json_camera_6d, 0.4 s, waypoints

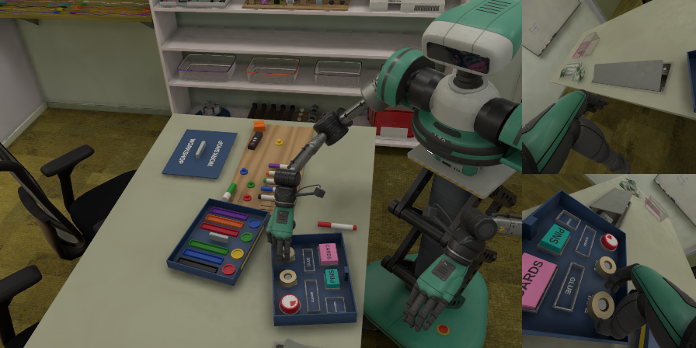R 79 230 1543, 6 78 63, -25 62 -75, 53, tips 15 13 124, 24 81 126, 6 81 126, -10 39 63, -22 39 58. L 365 290 1118, 5 78 63, 79 -42 46, 96, tips 15 12 123, 21 -106 124, 4 -106 125, -13 -107 122, -28 -104 102. Base. Camera 1196, -6 -77 -63
{"right": {"position": [0.079, 0.230, 1.543], "rotation": [0.968, 0.108, -0.228, -0.245, 0.620, -0.745], "gripper": 0.053, "thumb": [0.015, 0.013, 0.124], "index": [0.024, 0.081, 0.126], "middle": [0.006, 0.081, 0.126], "ring": [-0.010, 0.039, 0.063], "little": [-0.022, 0.039, 0.058]}, "left": {"position": [0.365, 0.290, 1.118], "rotation": [-0.616, -0.469, 0.633, 0.786, -0.418, 0.455], "gripper": 0.096, "thumb": [0.015, 0.012, 0.123], "index": [0.021, -0.106, 0.124], "middle": [0.004, -0.106, 0.125], "ring": [-0.013, -0.107, 0.122], "little": [-0.028, -0.104, 0.102]}, "base": [0.000, 0.000, 0.000]}

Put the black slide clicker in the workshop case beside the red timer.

{"right": {"position": [0.067, 0.153, 1.546], "rotation": [0.904, 0.224, -0.364, -0.424, 0.587, -0.690], "gripper": 0.042, "thumb": [0.015, 0.018, 0.125], "index": [0.024, 0.075, 0.125], "middle": [0.006, 0.074, 0.125], "ring": [-0.010, 0.040, 0.067], "little": [-0.021, 0.039, 0.059]}, "left": {"position": [0.365, 0.290, 1.118], "rotation": [-0.616, -0.469, 0.633, 0.786, -0.418, 0.455], "gripper": 0.096, "thumb": [0.015, 0.012, 0.123], "index": [0.021, -0.106, 0.124], "middle": [0.004, -0.106, 0.125], "ring": [-0.013, -0.107, 0.122], "little": [-0.028, -0.104, 0.102]}, "base": [0.000, 0.000, 0.000]}
